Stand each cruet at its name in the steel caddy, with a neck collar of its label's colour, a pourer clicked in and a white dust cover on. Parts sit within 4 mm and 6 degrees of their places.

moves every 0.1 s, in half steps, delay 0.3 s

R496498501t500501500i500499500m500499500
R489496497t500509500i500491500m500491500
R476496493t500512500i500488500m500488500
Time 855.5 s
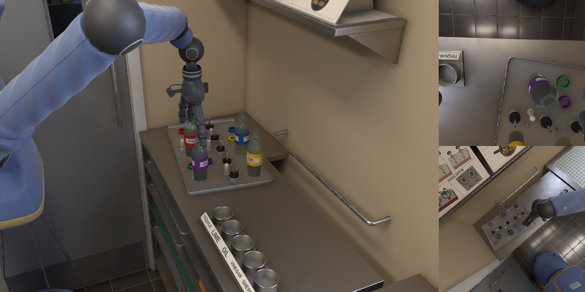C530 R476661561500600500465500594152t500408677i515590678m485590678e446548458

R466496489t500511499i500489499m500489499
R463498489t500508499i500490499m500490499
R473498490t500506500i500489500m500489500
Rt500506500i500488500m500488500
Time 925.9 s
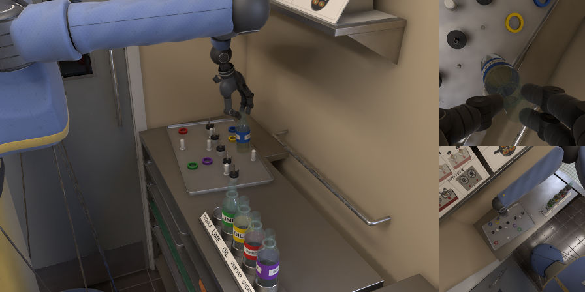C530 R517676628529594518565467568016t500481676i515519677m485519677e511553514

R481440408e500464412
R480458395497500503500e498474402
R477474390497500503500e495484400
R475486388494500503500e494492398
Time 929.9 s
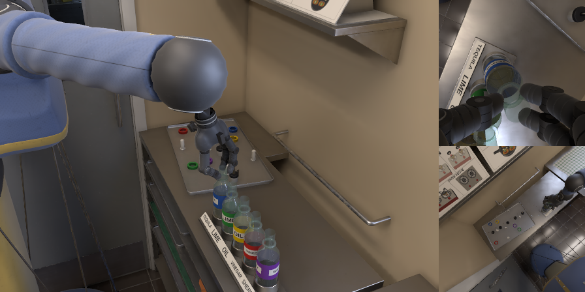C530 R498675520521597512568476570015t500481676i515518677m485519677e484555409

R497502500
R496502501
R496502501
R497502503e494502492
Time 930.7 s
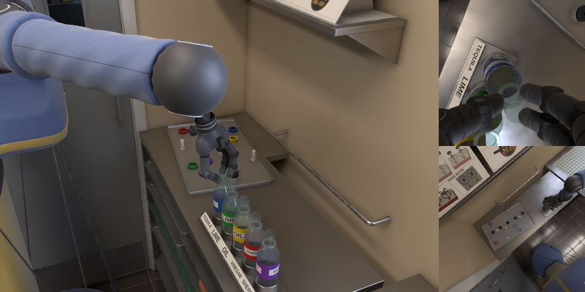C530 R498678520522597512568476570015t500481676i515518677m485519677e484557409

hold
hold
hold
hold
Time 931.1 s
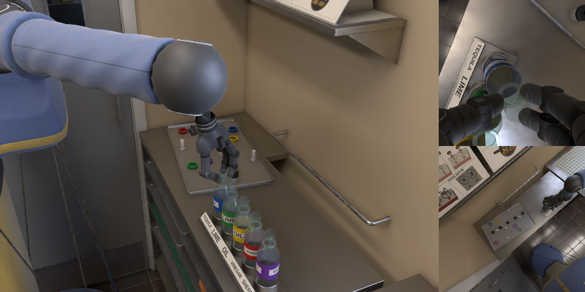C530 R499678520522597512568476570015t500481676i515518677m485519677e485556409

R496496501t500523489i500485495m500485495
R496498501t500511496i500493498m500493498
R496496501t500499500i500499500m500499500
Rt500498500i500501500m500501500
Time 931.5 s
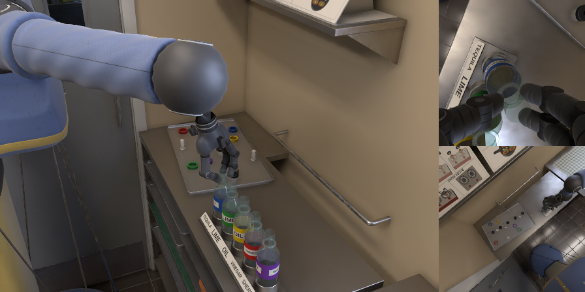C530 R499678520522597512568476570015t500481676i515518677m485519677e485556409

Rt500498500i500503500m500503500
Rt500498500i500504500m500504500
Rt500492500i500509500m500508500
Ri500509500m500508500
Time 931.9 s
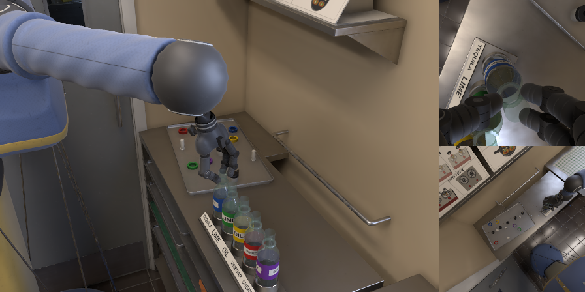C530 R498677520522597512568476570019t500478677i515519678m485520677e484556409

Ri500506500m500505500
R497494503
R497474503
R497456506500498500500t500495500i500504500m500505500
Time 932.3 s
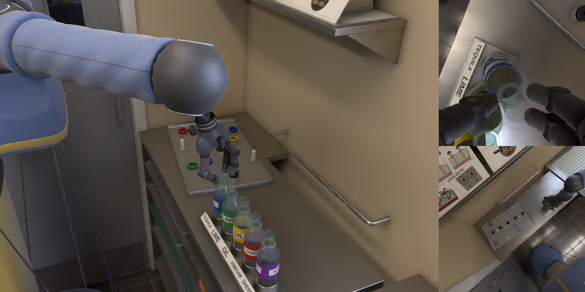C530 R498678520522597512568476570033t500472677i515527678m485527677e484556409

R493460527497488500500t500494500i500506500m500506500
R489480551493478501500t500501500i500500501m500501500
R488504567490472501500t500507499i500495500m500495500e550488575
R489518574490470501500t500511498i500492499m500492499e553494586
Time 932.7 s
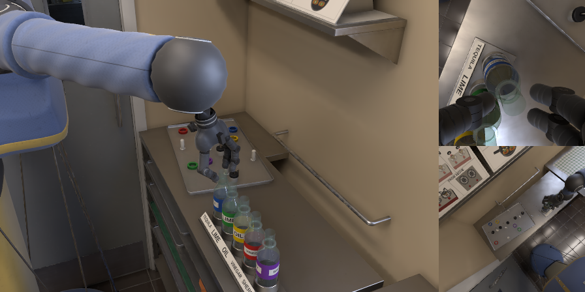C530 R498673520521597512567476570039t500469677i515530678m485530678e484554408

R489526571490470501500t500504499i500497499m500496500e547504578
R485528569492468503500t500495500i500504500m500503500e543510579
R485528567493468501500t500490501i500508501m500508501e537512576
R486528568493468501500t500491501e536512580
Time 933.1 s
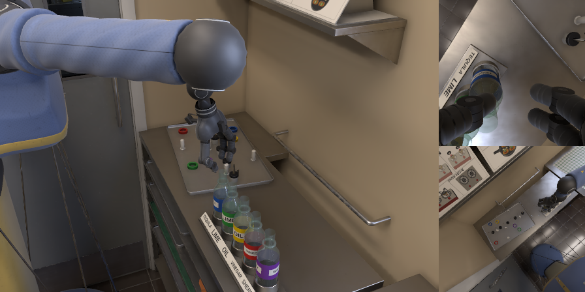C530 R497673532519598511554481582033t500472676i515528678m485529677e494551424

R488528569493468501500e533516583
R488526572493470501500e530516583
R486530571494470503500e524520578
R486528571494468503500e522518578
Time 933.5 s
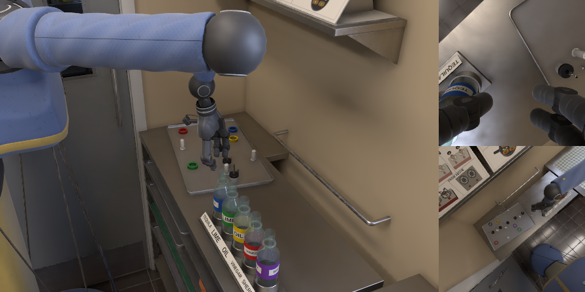C530 R494680546515599508533487593045t500466676i515533678m485533678e503553443

R486528568494468503500e519518575
R488526569496468501500e516520578
R488530569494468503500e513524578
R488528569494468503500e512520576
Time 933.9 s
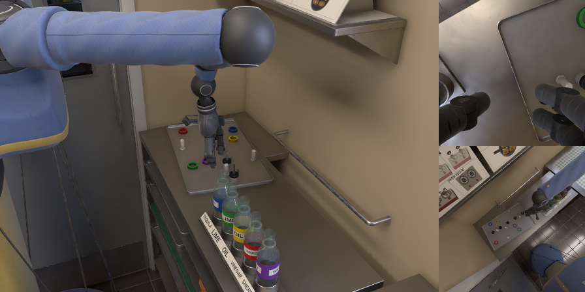C530 R492686561511599506511493599048t500464676i515534678m485535678e509556462

R486528568494470503500e507520575
R486526571497468503500e506518574
R486532568497468503500e503528574
R490524572497468503500e500518576
